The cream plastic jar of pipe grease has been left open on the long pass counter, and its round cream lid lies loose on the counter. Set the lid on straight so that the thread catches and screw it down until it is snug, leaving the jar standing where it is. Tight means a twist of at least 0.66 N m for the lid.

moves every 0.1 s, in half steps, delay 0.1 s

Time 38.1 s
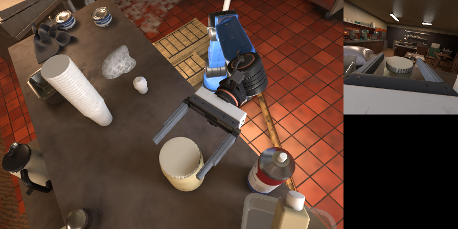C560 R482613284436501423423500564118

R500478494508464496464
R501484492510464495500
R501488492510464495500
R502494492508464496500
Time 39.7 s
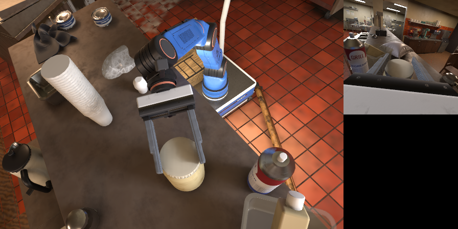C560 R486613279521518404402500479082

R501502503
hold
R499500502
hold
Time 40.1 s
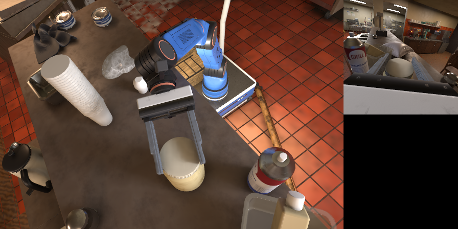C560 R486613279521517404402500479082

hold
R501512498504500501500
R499522496508500502500
R499532491510500503500
R497542489510502503500
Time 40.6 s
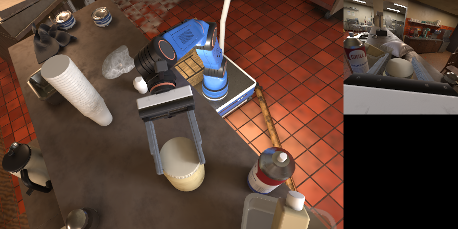C560 R486613279521518404402501479082

R496546486510510503500
R492550485511520504500
R490552484513530504500
R488552484514536502500
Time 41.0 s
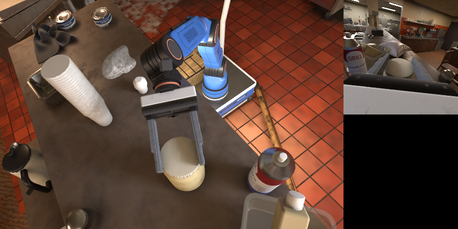C560 R486613279512518402401501488082

R488552484514538502500
R486554483514538502500
R484554484514538502500
R484552484515540500500
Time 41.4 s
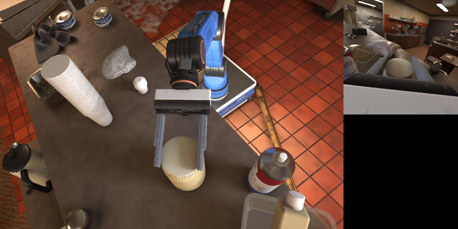C560 R484613279486518403401501514082

R484552484515540500500
R484550484513540500500
R483546488513540500500
R482542492510540501500
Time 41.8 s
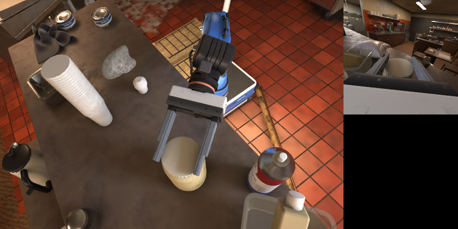C560 R482613279461518410408502540083

R501500498500490500500
hold
hold
R510502501
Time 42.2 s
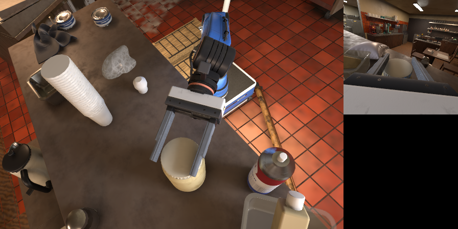C560 R481613279462516409408503539082

R503502503
R501500504
R501498503
R501496503
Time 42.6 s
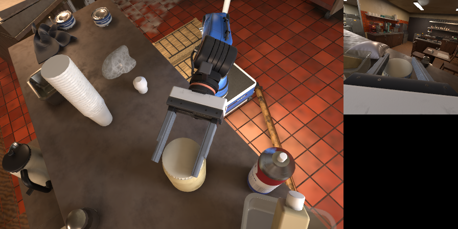C560 R482613279462517409408503539082

R501494503
R501490504
R503486503501496503500
R505484504501486504500
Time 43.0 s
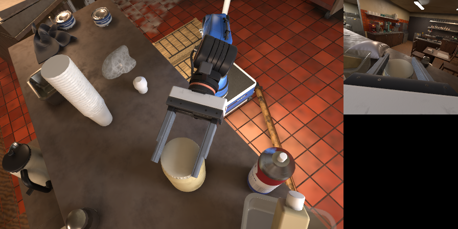C560 R482613278462518409408502539082

R508486502501478504500
R508490502501472503500
R510494501502468501500
R507496504500466500500
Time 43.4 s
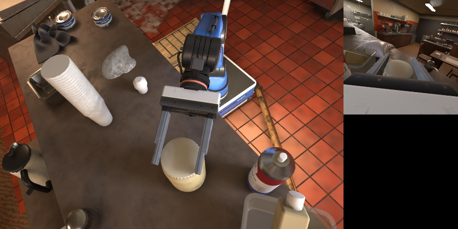C560 R483611278478519404403499523082

R509496505498468499500
R507496504498474499500
R508496502500482500500
hold
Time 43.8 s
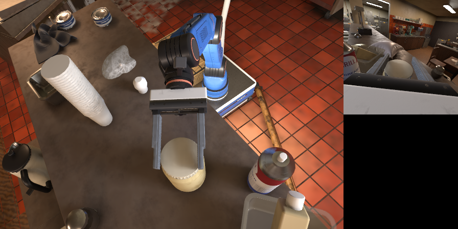C560 R485612278498518402400499502082

hold
hold
R501496504
R503500505
R505506504
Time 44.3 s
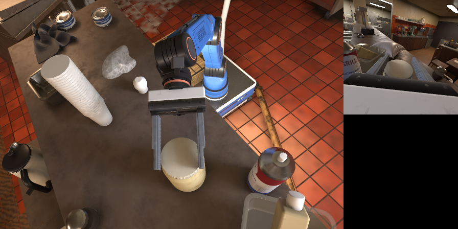C560 R485612278500518402400499500082

R504514499503500499500
R499522496504500499500
R499530491506500500500
R498542487511500499500
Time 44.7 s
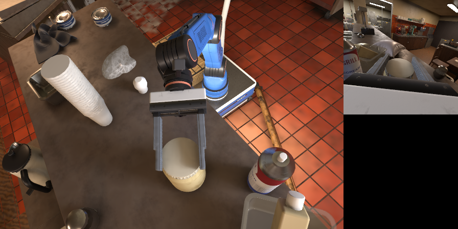C560 R486613278500518402400500500082

R494548486513510500500
R492550485513522500500
R490552484513530500500
R488552486513536500500
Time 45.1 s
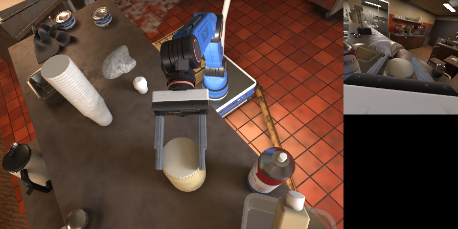C560 R485613278493519402400500507081

R484552484513538500500
R483550486513538498500
R483550488513540498500
R483548488513540498500
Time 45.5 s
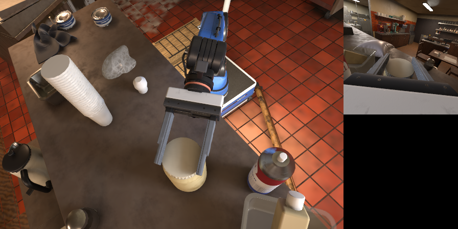C560 R484613278469518407405500532082

R484546491511540497500
R483542493511538497500
R485540493511534497500
R489536496510526495505
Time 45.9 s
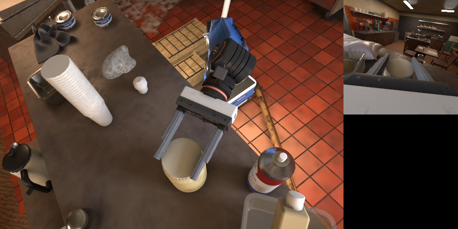C560 R482613279446518418417500555082

R492524499508514496500
R495512503504504499518
R496502505503500499500
R501490509502498501518
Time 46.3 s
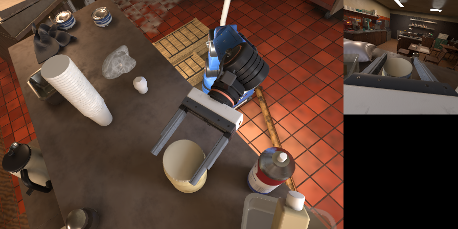C560 R480614279438517424423501563100

R505484512
R508480515
hold
hold
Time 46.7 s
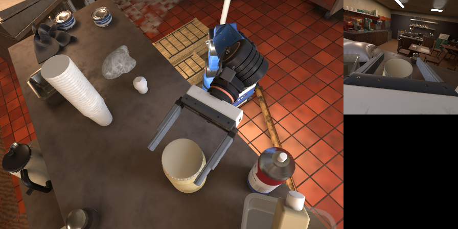C560 R481612280439518423422500562118

hold
hold
hold
R501494504500494500500
R504494501500484500500
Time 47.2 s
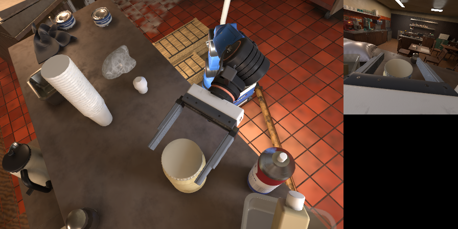C560 R481612281438518423422500563118

R504490499500474500500
R508492496500466500464
R507494498500464500500
R509494499500462500500
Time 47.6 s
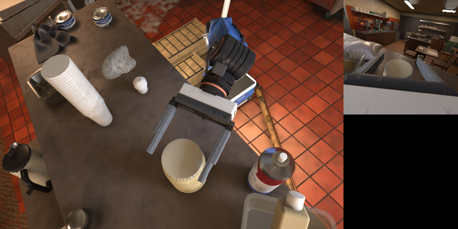C560 R482612279452518414413499549118

R509496497500462500500
R509494497500462500500
R509496497500464500500
R511496499500464500500
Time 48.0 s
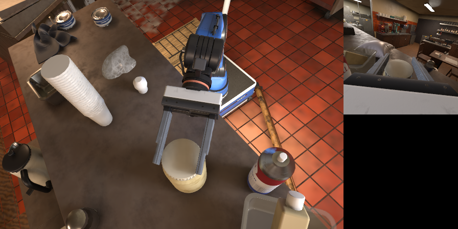C560 R484611278480518404402499520082

R511496499501464498500
R511496504501464498500
R510498503498470499500
R507496504498480499500
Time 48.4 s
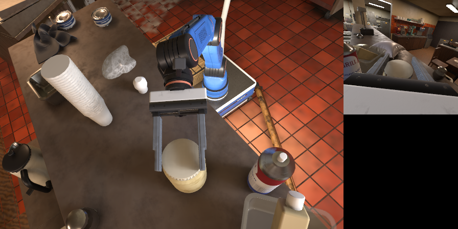C560 R486612277502518402400500498082

R505494504500490500500
hold
hold
hold
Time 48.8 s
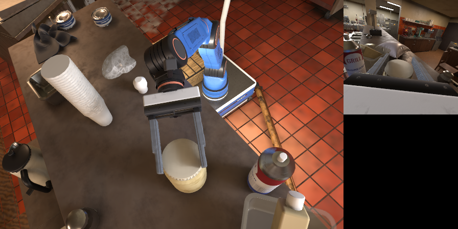C560 R487612277512518402401500488082

hold
R501496503
hold
R501496503
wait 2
R503500503
R505504504
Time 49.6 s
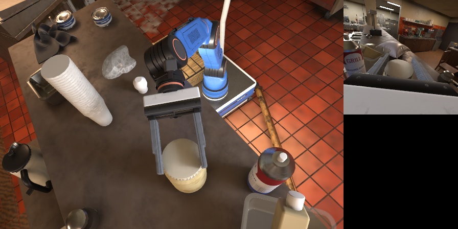C560 R487612277512518402401500488082

R504512501502498501500
R501520496504498499500
R499532491508500501500
R498542487510502501500
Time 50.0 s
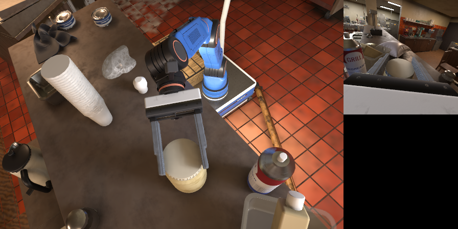C560 R488613277512518402401500488082

R494548486511510499500
R490550484511520499500
R488552486513530500500
R485552487513536500500
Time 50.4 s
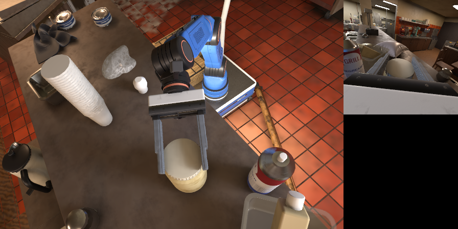C560 R487613277504518402400500496082

R485552487513538498500
R485552487513538498500
R485552489513538498500
R485552489514538496500
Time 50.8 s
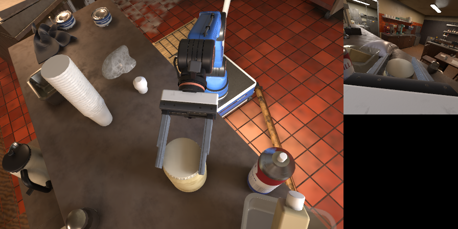C560 R485613278478517404402500522082

R484550491514540496500
R484548491514540496500
R485546493512538495500
R485542495510536495500
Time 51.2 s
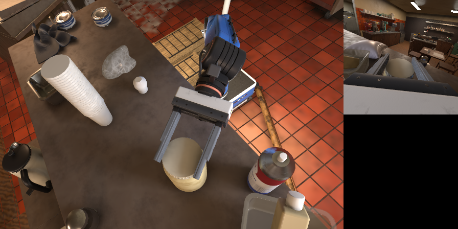C560 R483614278454518413411500546082

R487540494510532495500
R489536494510526495505
R494526498508514496500
R498512499505504497518
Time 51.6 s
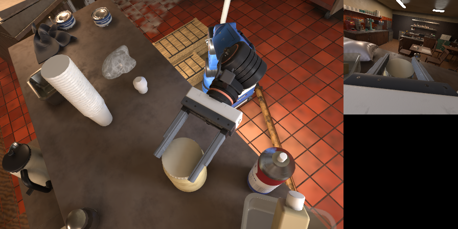C560 R481614279439517423421500562082

R499502502503500499500
R501494504501500498536
R504488508
R507486511
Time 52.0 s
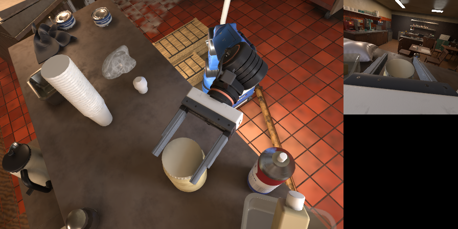C560 R481613279439517422421500562108

R505486512500500500500
hold
R501494504
hold
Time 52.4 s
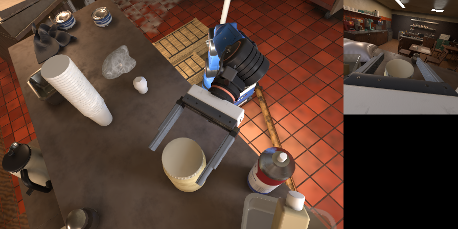C560 R482612280439517423421500562118

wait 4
R499494504
hold
hold
hold
R507482513500498500500
R514468523500496500500
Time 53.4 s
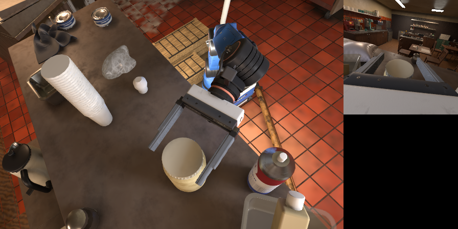C560 R482612280439517423421500562118

R523454539500492500500
R531452548500490500510
R536448564500488500500
R540452571500488500500
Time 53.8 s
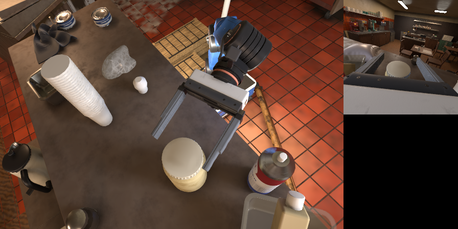C560 R486605287443517420418500558118

R537456570500490500500
R531466560500492500500
R522476545500494500500
R514482534500494500500
